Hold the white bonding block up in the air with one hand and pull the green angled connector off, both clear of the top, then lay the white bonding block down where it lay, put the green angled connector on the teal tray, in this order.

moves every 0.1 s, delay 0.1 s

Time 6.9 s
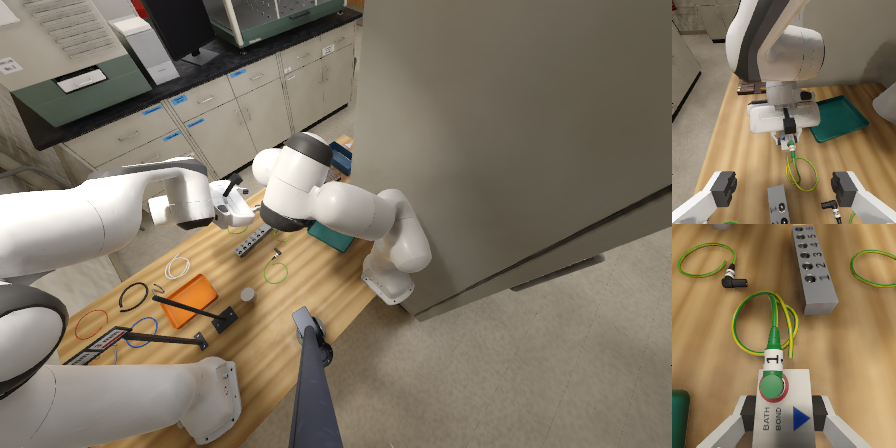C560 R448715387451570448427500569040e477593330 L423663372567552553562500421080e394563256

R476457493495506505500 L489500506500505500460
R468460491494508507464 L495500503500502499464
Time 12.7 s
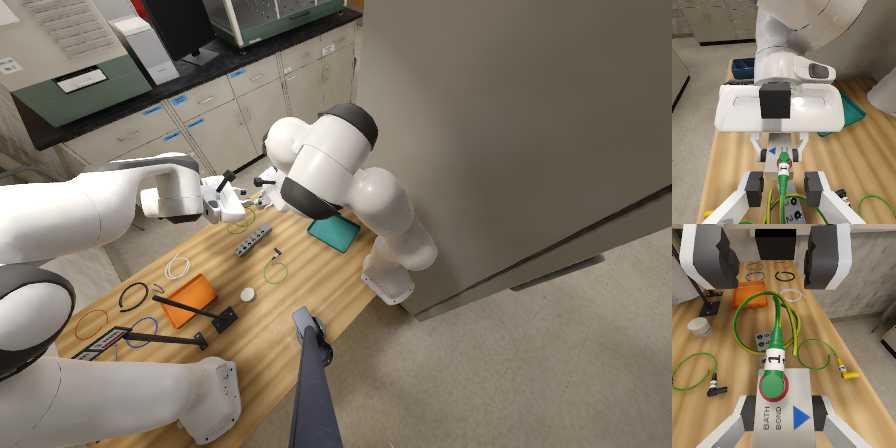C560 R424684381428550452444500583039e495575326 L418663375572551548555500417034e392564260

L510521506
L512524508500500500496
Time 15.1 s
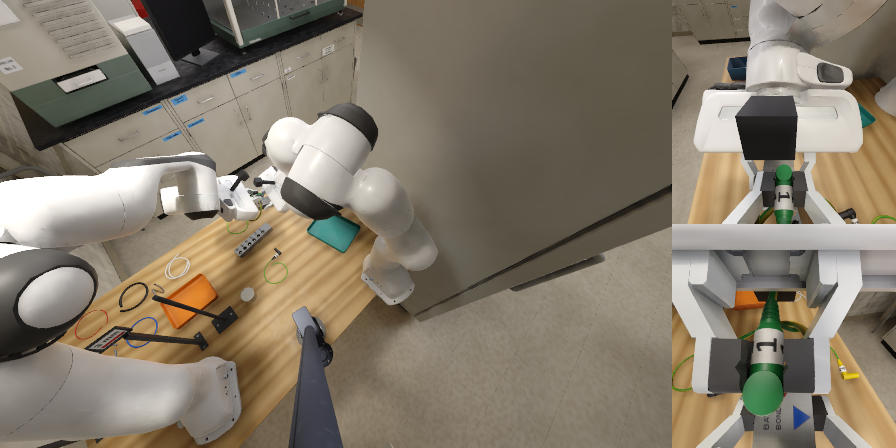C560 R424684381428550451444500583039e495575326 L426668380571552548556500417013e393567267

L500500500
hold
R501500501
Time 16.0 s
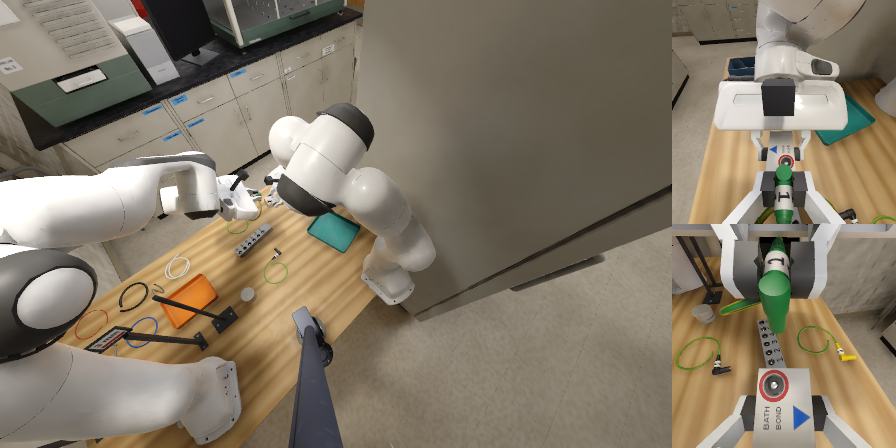C560 R432687386429551452444499583039e493577329 L426668380571552548556500417013e393567267

R528532504507490491500
R524534500508490491500e483517499
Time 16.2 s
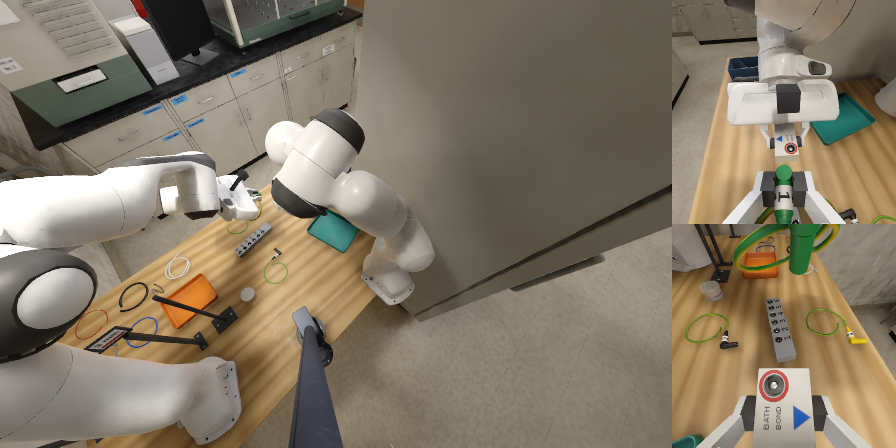C560 R441695388437559449437499577039e489580330 L426668380571552548556500417013e393567267

R518538498507490491500
R514541498506492492500
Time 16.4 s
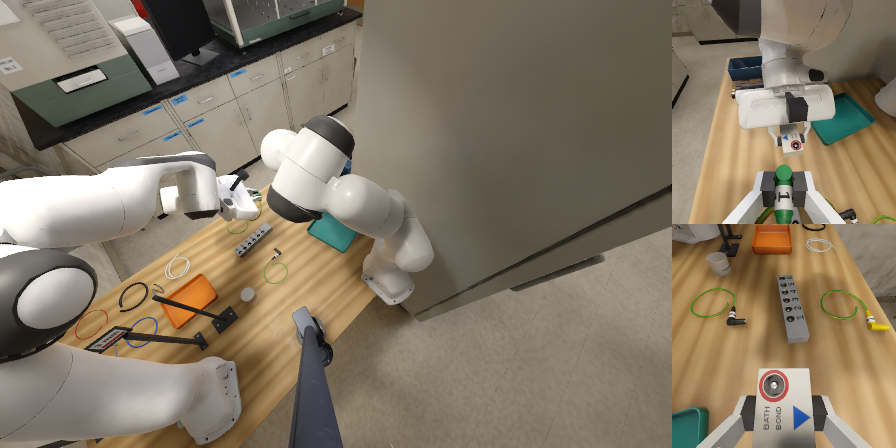C560 R446703388445565448431499572039e485584330 L426668380571552548556500417013e393567267

R508537499
R503529500502499499500
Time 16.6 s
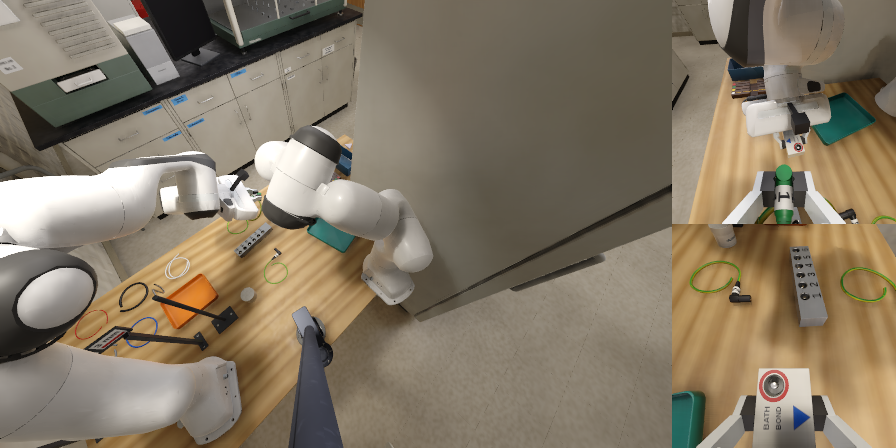C560 R448710387451569447427500569039e480590330 L426668380571552548556500417013e393567267

R501520500
R500513500
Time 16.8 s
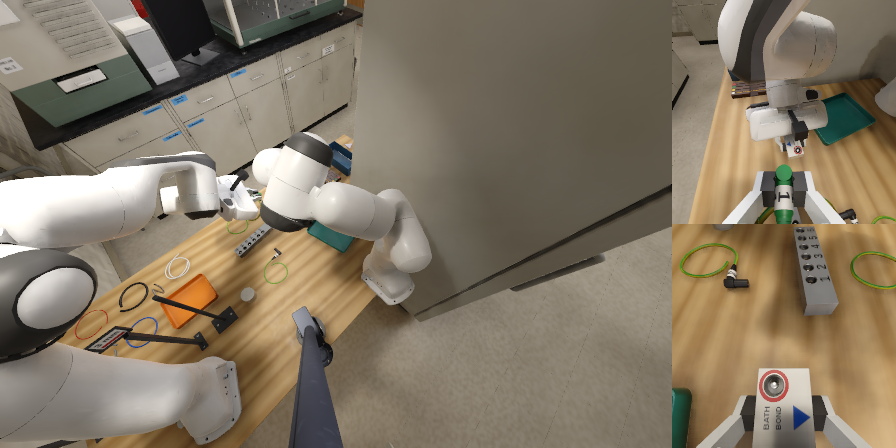C560 R449718387452570448426500568039e476595331 L426668380571552548556500417013e393567267

R500508501
R500505500
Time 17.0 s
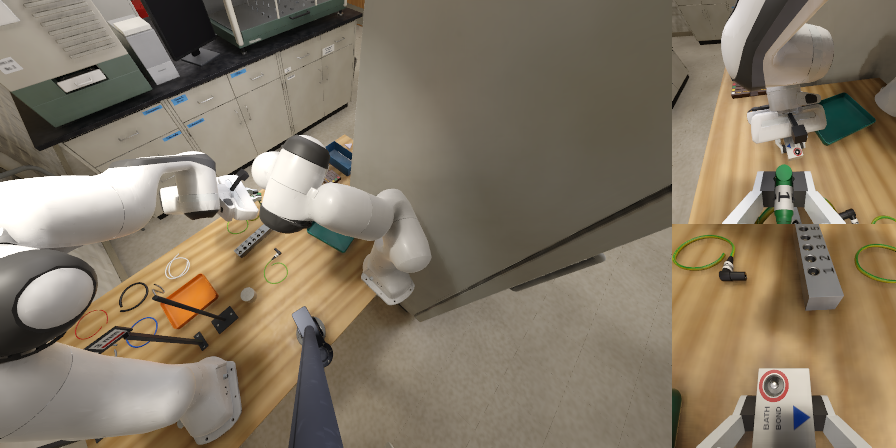C560 R449720387452571448426500568039e475597331 L426668380571552548556500417013e393567267

R500502500
hold
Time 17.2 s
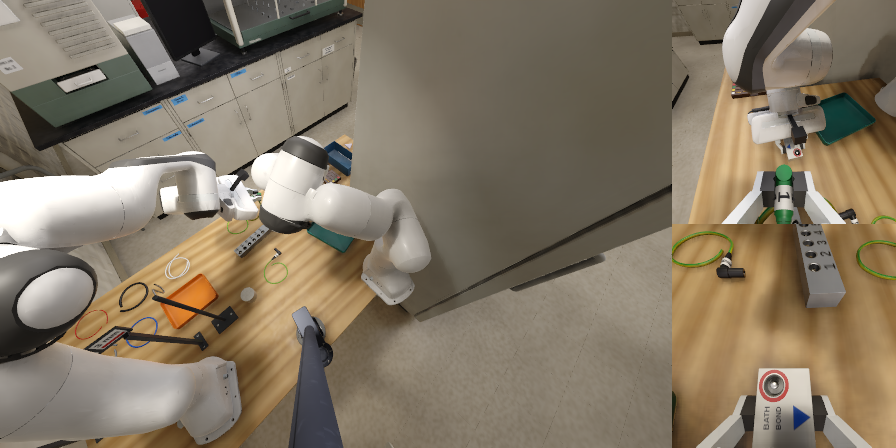C560 R449721387452571448427500568039e474598331 L426668380571552548556500417013e393567267

hold
R500500500500500500522
hold
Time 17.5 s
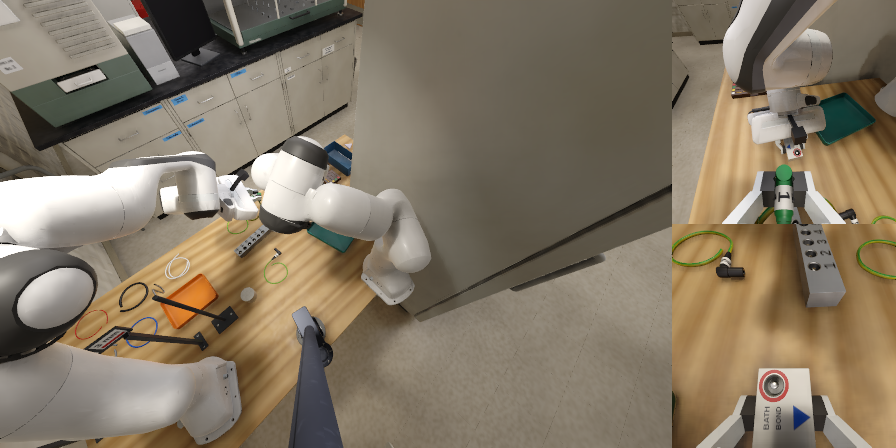C560 R449721387452571448427500568039e474598331 L426668380571552548556500417013e393567267

hold
hold
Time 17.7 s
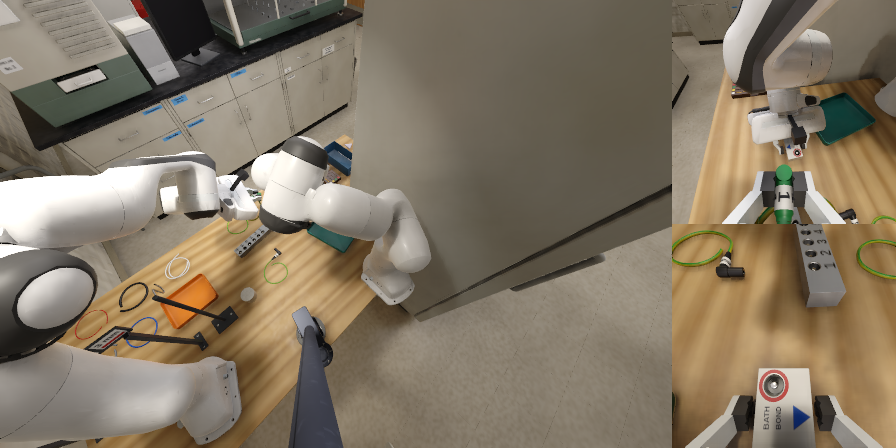C560 R449722387452571448427500568058e474598332 L426668380571552548556500417013e393567267

R500499500
R500495500
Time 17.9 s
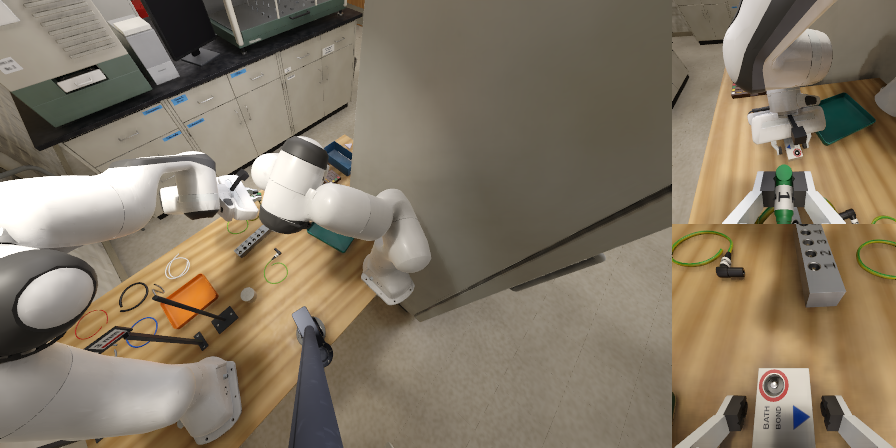C560 R449721387452571448427500568061e474598332 L426668380571552548556500417013e393567267

R501489500
R501478501
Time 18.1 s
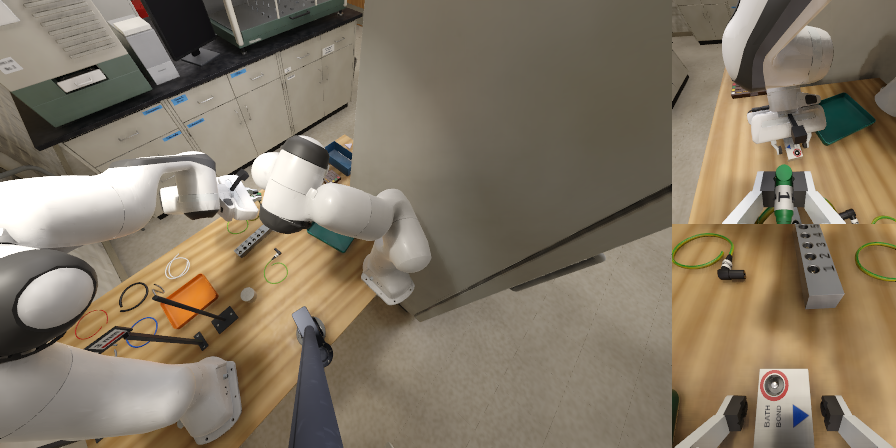C560 R449720387452571448427500568061e474597331 L426668380571552548556500417013e393567267

R500469502499501501496
R496460501497502503500
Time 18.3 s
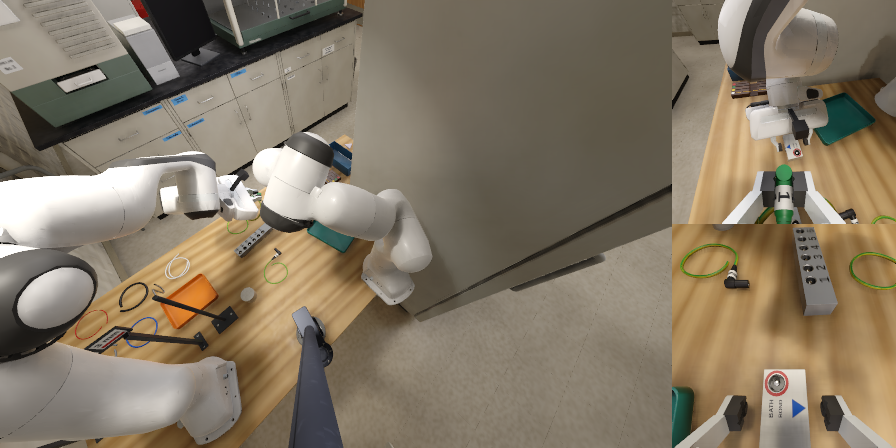C560 R449714388451570448427499568061e477594330 L426668380571552548556500417013e393567267

R492455500495504504488
R487454499494505507500
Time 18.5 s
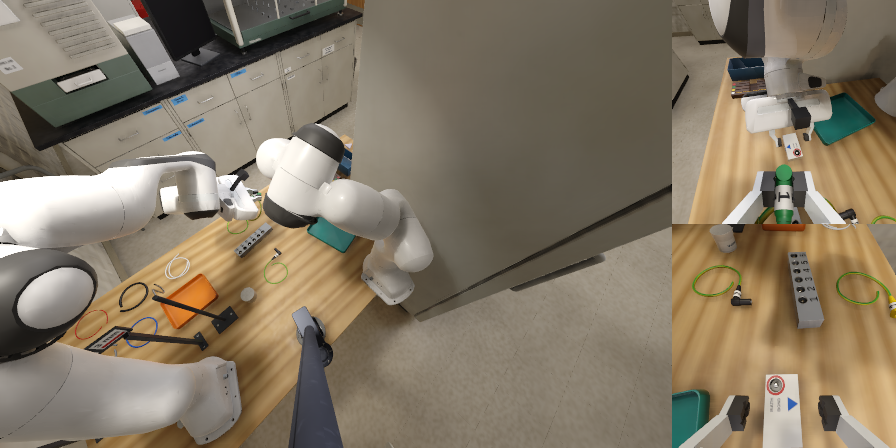C560 R448705388448568448429499570051e481588329 L426668380571552548556500417013e393567267

R484455497492507509492
R482456496491508511500e531474506
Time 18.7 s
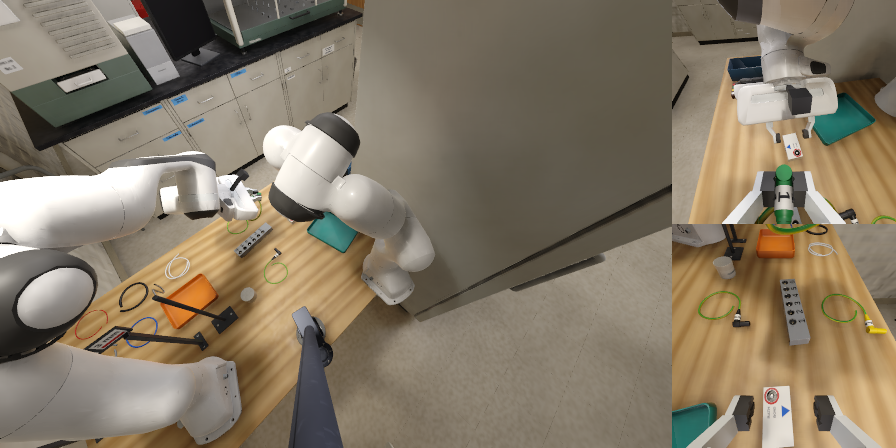C560 R445695388442562447432499573043e487582329 L426668380571552548556500417013e393567267

R480457497491508511494e531476507
R483462497491507510500
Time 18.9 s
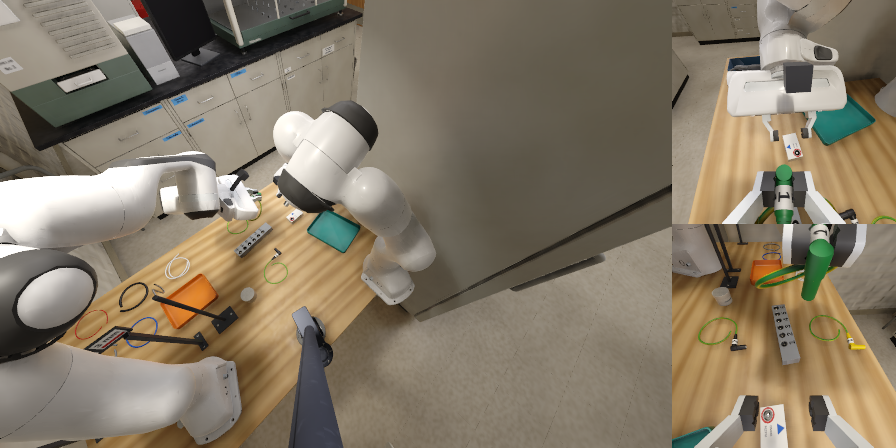C560 R441685387434553447437499578036e494576330 L426668380571552548556500417013e393567267

R486468497493506508500
R490477499495504506500
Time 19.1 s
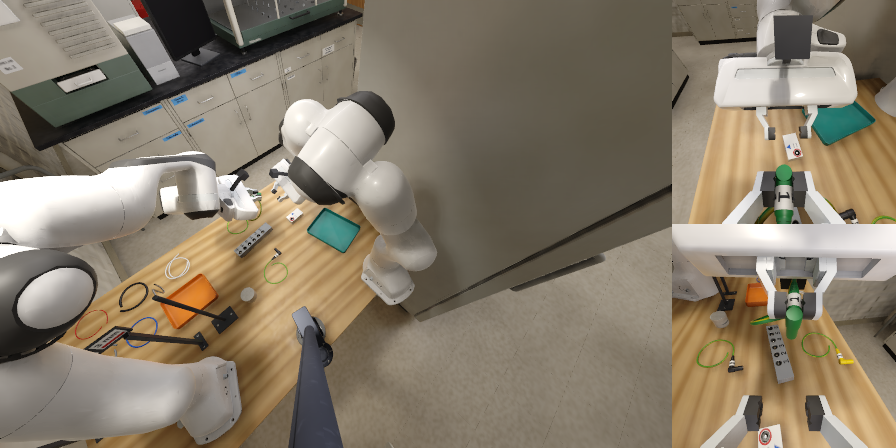C560 R437677386428545448442500581035e500571331 L426668380571552548556500417013e393567267

R494486499497502504500
R497494499
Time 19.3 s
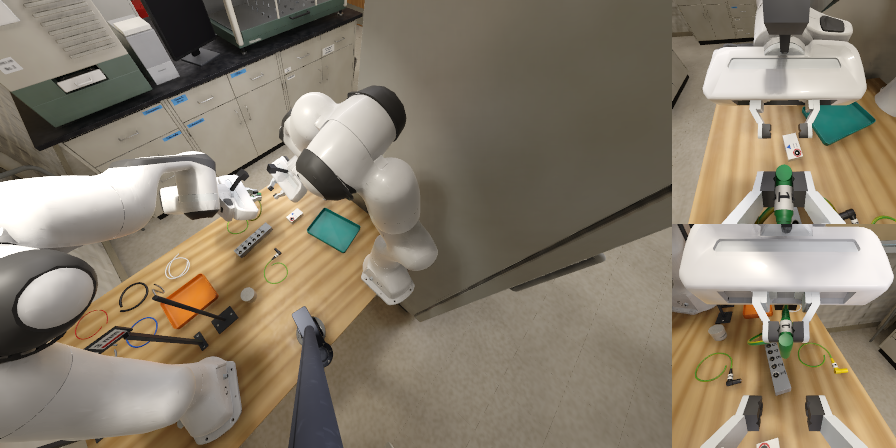C560 R435673386425541449444500583035e505569331 L426668380571552548556500417013e393567267

R499498500499500501497
hold
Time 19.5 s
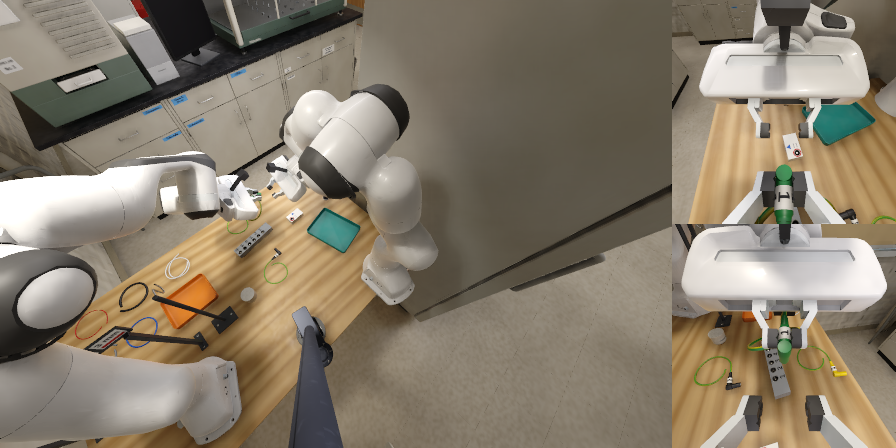C560 R435672386424540449444500583035e506568332 L426668380571552548556500417013e393567267

hold
hold
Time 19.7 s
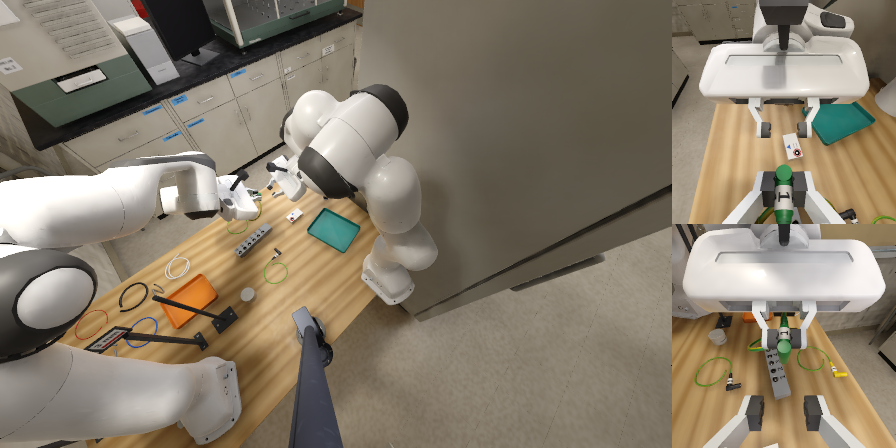C560 R435672386424539448444500583032e505568332 L426668380571552548556500417013e393567267

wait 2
R495500496
R489501492
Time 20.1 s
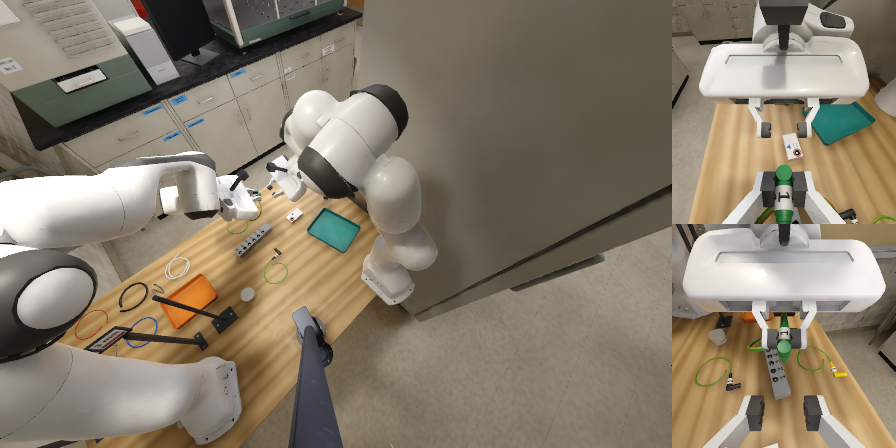C560 R435672386424539448444500583032e505568332 L426668380571552548556500417013e393567267

R483502488
R480503486501500500497
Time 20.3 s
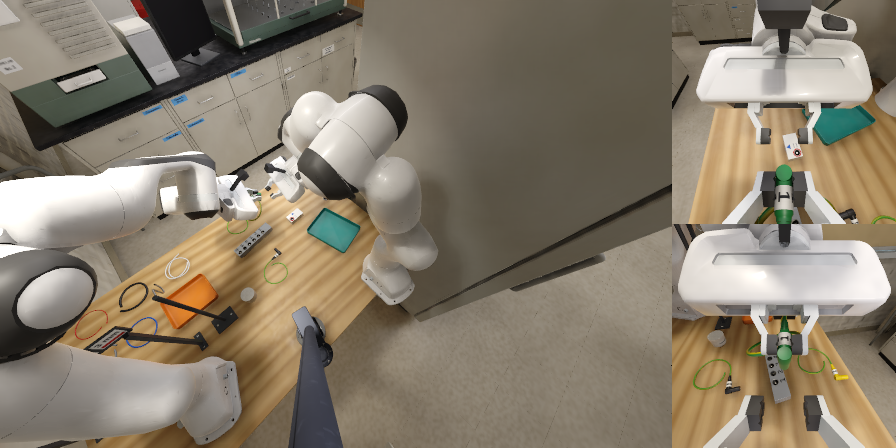C560 R433672384424539448444500583032e505569331 L426668380571552548556500417013e393567267

R482503488
R488504492
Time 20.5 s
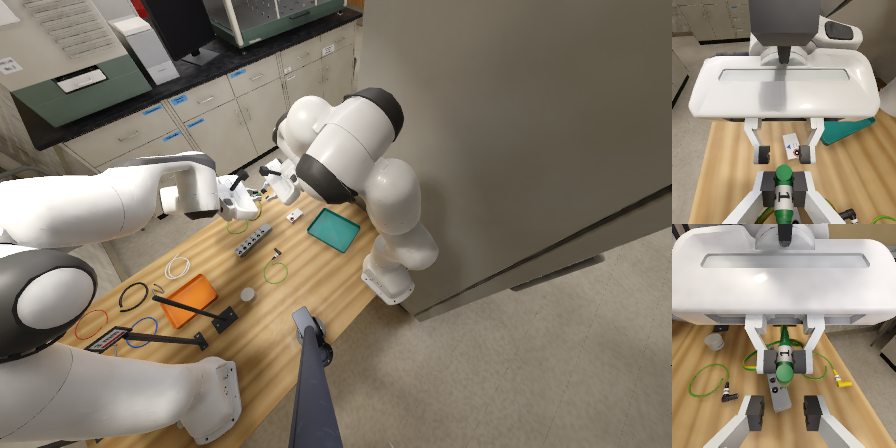C560 R429673382424539448444500583032e504569329 L426668380571552548556500417013e393567267

R493503495
R496502497
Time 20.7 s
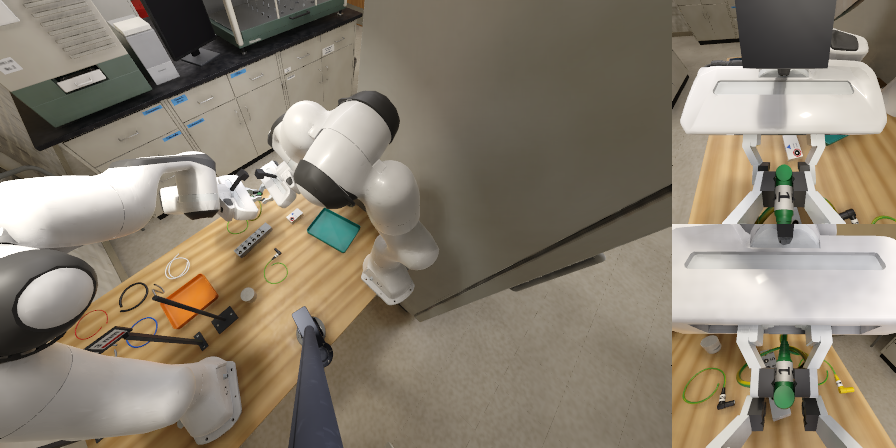C560 R425674379424540449444500583029e502570328 L426668380571552548556500417013e393567267

R498501499
hold
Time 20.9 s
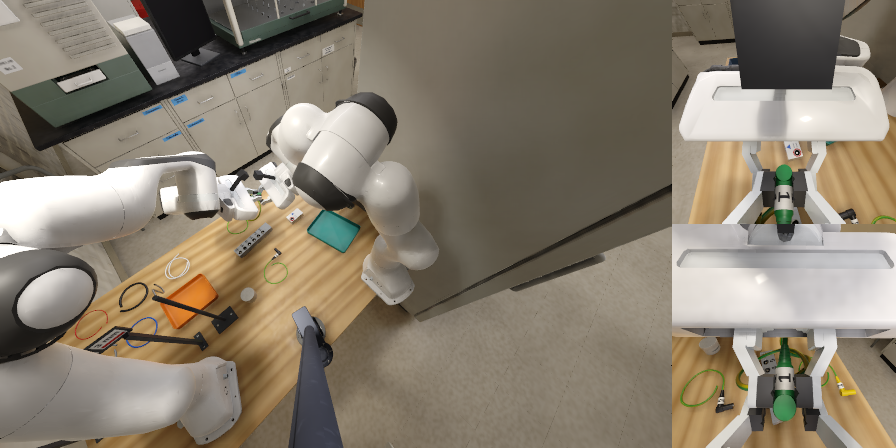C560 R424674379424540449444500583029e502570328 L426668380571552548556500417013e393567267

R500500500
R500500500500500500470
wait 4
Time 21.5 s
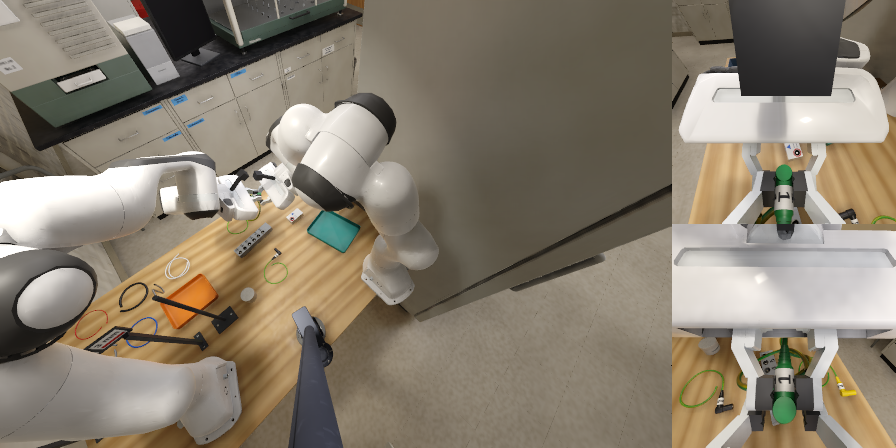C560 R424674379424540449444500583029e502570328 L426668380571552548556500417013e393567267

hold
hold
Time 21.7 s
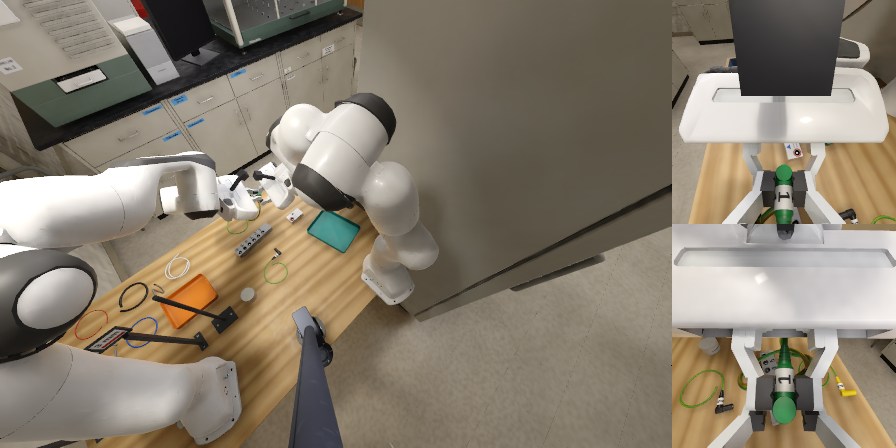C560 R424674379424540449444500583021e502570328 L426668380571552548556500417013e393567267

hold
hold
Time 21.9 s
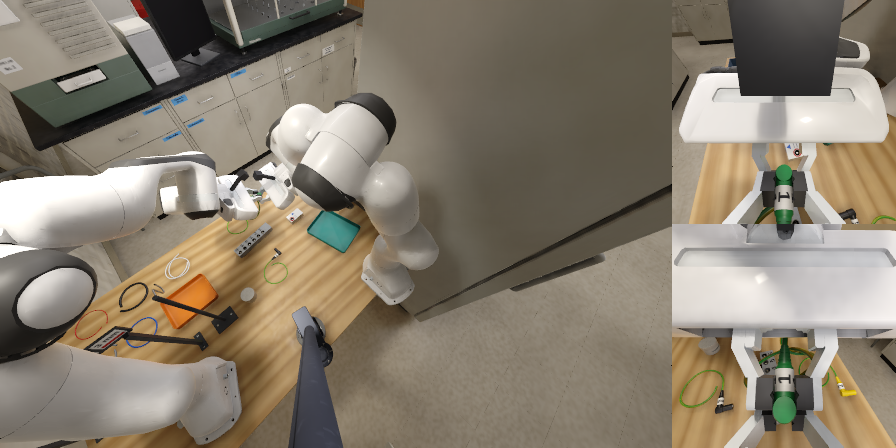C560 R424674379424540449444500583011e502570328 L426668380571552548556500417013e393567267

hold
L500500500500500500513
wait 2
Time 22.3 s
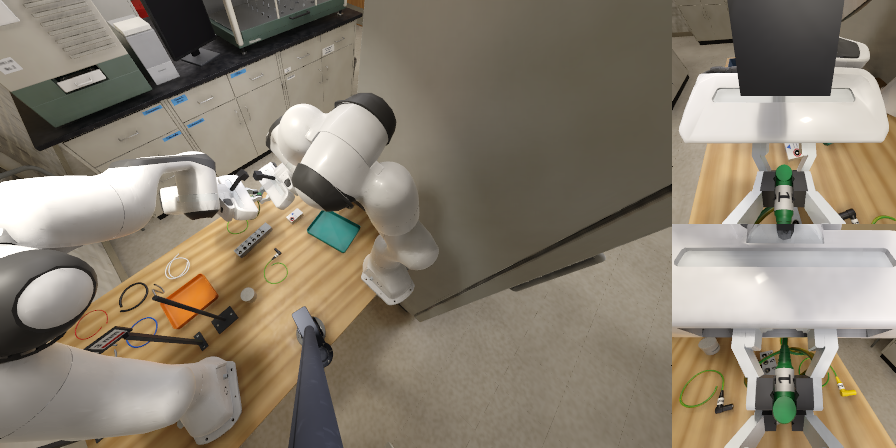C560 R424674379424540449444500583011e502571328 L426668380571552548556500417016e393567267

hold
L499498499
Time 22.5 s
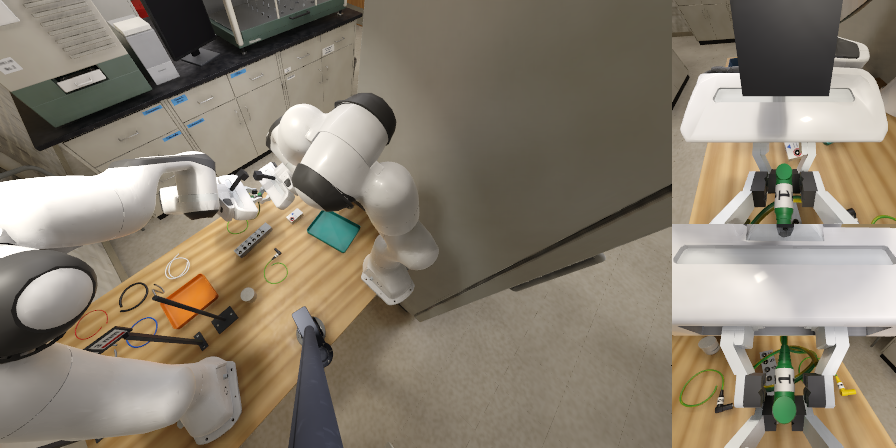C560 R424674379424540449444500583011e502571328 L426668380571552548556500417026e393567267

L497493498
R503500501 L491484495
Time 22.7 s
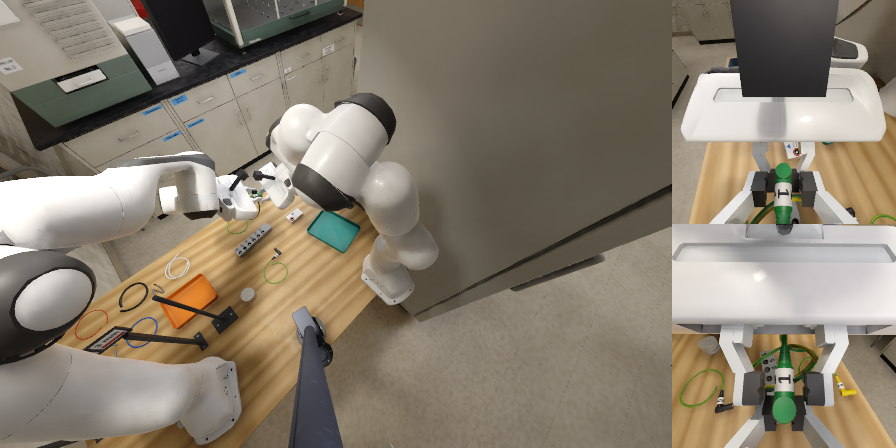C560 R424674379424540449444500583011e502570327 L426667379571552548556500417026e393567267

R508500503502498499500 L484475490
R517501506505495497500 L478471486
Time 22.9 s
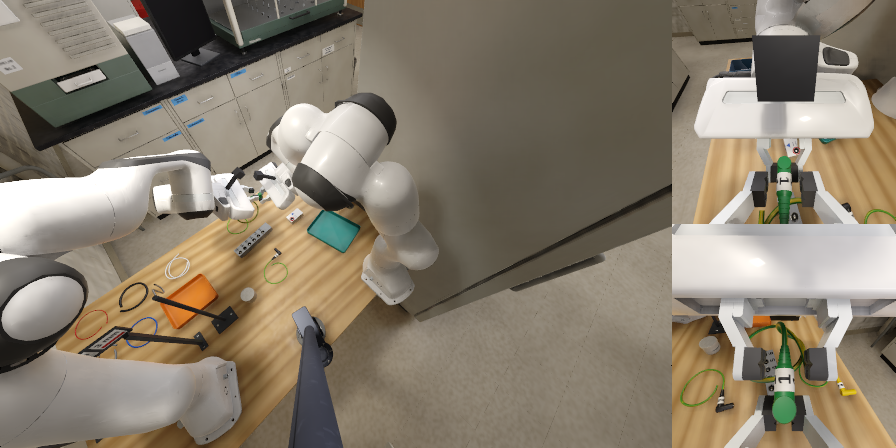C560 R425674379424540448444499583011e502570328 L423663378571552548556500417026e393566264

R527501508507491495500 L474473482
R535502511509489494500e511494505 L476480483
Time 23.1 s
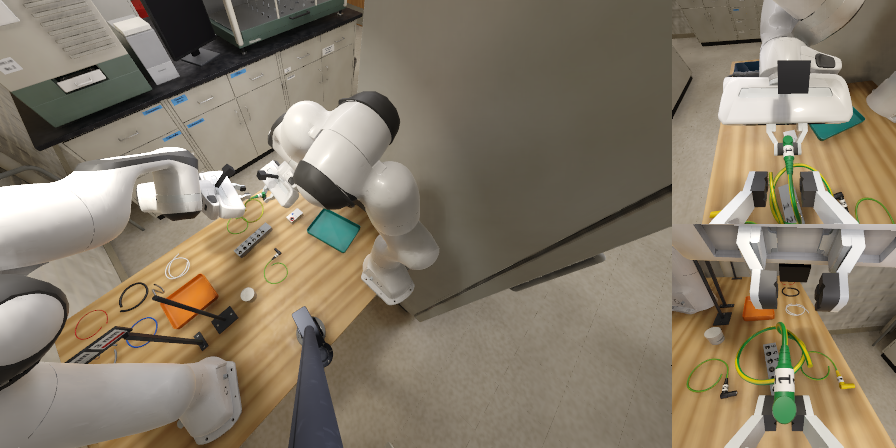C560 R429675380428545447439497580011e503570328 L418656374571552548556500417026e392563257

R539502510510487493500 L483487489
R541503507511485493500 L492494494
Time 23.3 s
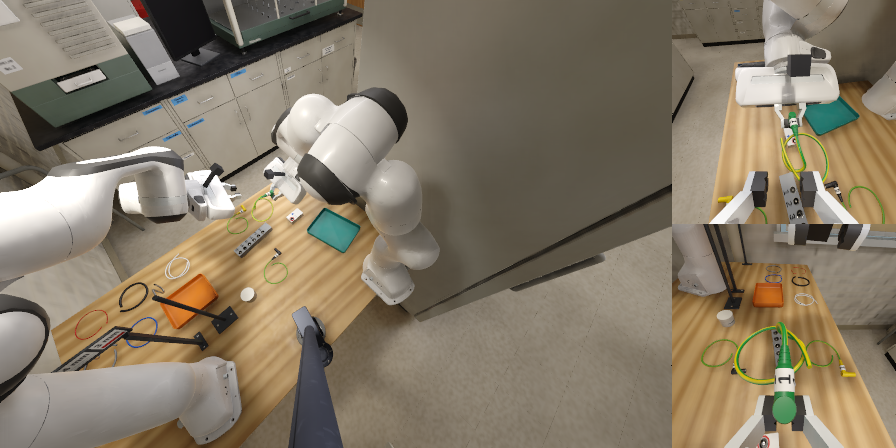C560 R438675383435551444432494574011e505568329 L413652371571552548556500417026e392561251

R541504505511485493500
R541505504510485493500 L499500500
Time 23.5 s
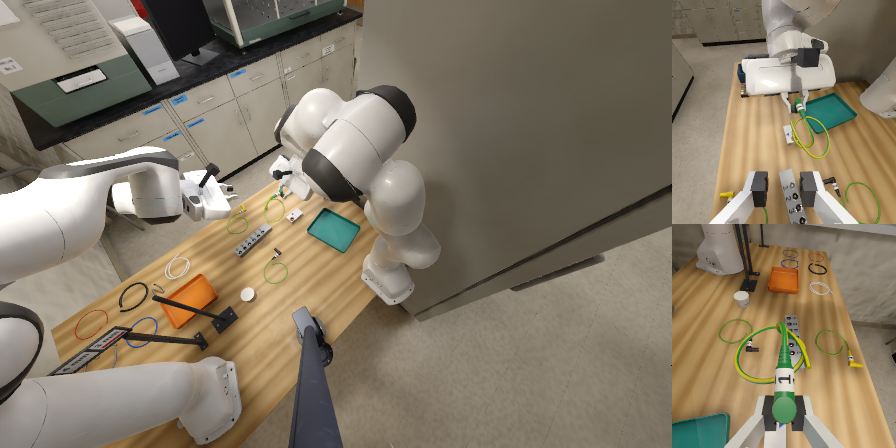C560 R447676384444559442424492565011e508567329 L412651370571552548556500417026e392561249

R541506502509484493500e498501490
R540506500508483493500e495503488
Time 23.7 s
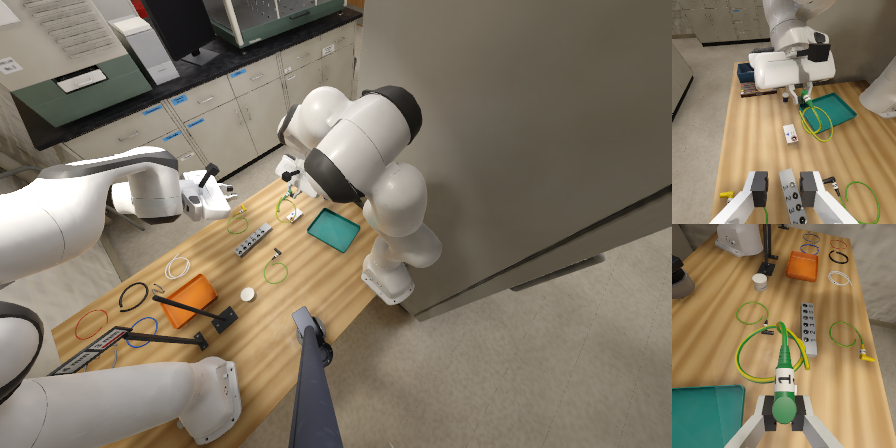C560 R456677385454566441417491555011e509566328 L411651370571552548556500417026e392561249

R540507498508483494500e494503487
R540508497507483494500e494504486
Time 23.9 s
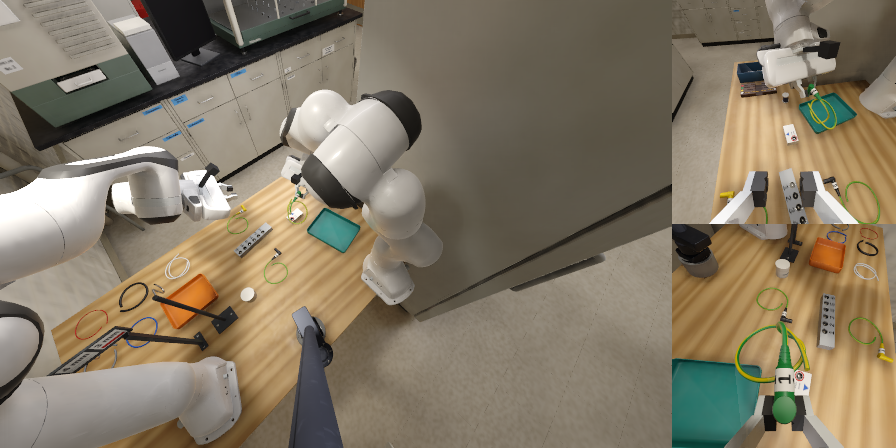C560 R462678385462570440412492547011e508567325 L411651370571552548556500417026e392561249

R540509496507483493500
R539514495506483493500
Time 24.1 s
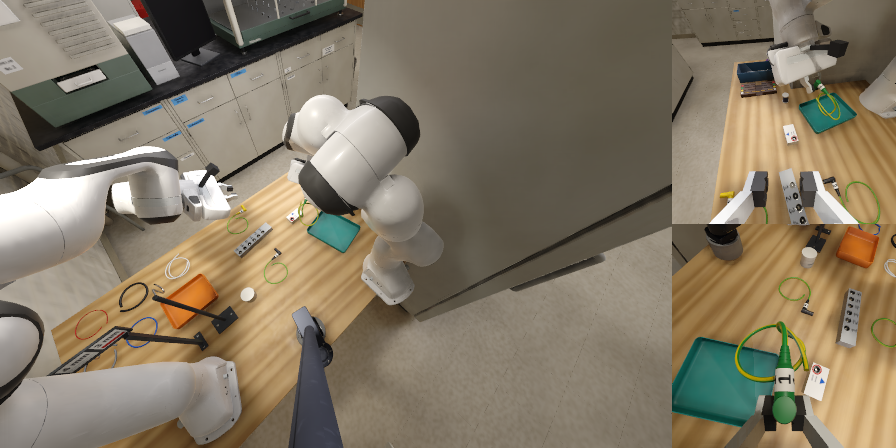C560 R473680384475576440405493531011e507568322 L411651370571552548556500417026e392561249

R538523494505483494500
R530535495504487495500e489505509
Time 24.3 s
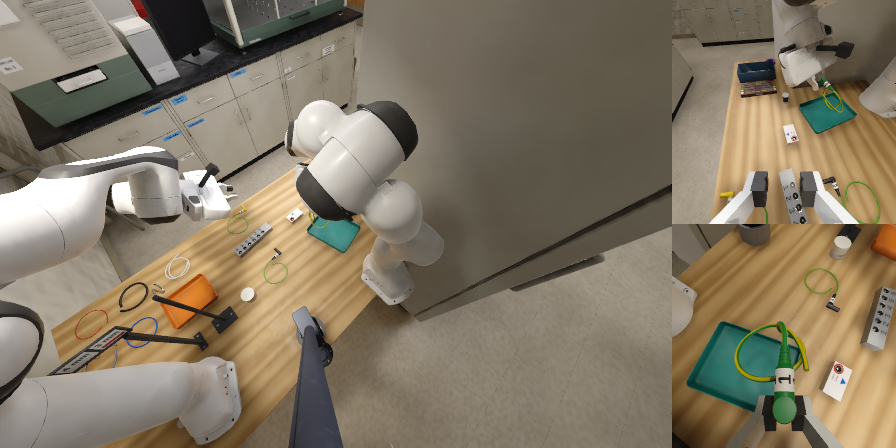C560 R482684383486580441402496519011e506569320 L411651370571552548556500417026e392561249

R517547498503493497500e483508522
R507553499502497498500e473516527
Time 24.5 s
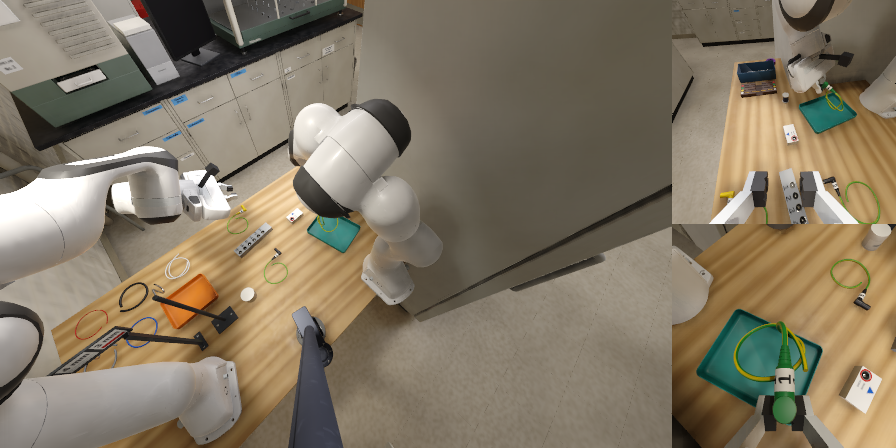C560 R488692382493581442401499510011e504569322 L411651370571552548556500417026e392561249

R502553500e463526522
R501547501e463529516
